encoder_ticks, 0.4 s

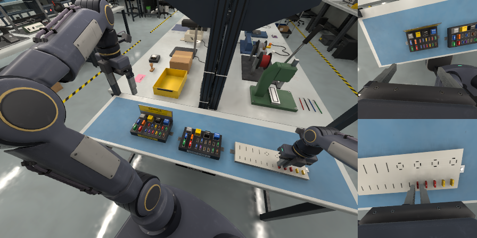R joints 19 36 27 94 -41 62 11, 493 -233 51, -1 0 -100, 27 -96 0, 12. L joints 9 -6 -14 77 -20 100 -28, 299 455 338, 0 0 -100, 0 -100 0, 110. Torso joints 480. Base. Camera 39 41 650, 56 34 -76, 52 -85 0
2266,2459,2355,3121,1579,2748,2174,12,2146,1980,1886,2927,1819,3184,1731,110,480,0,0,2048

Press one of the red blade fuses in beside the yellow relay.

2266,2478,2340,3131,1562,2717,2184,12,2146,1979,1887,2927,1818,3184,1732,110,480,0,0,2048
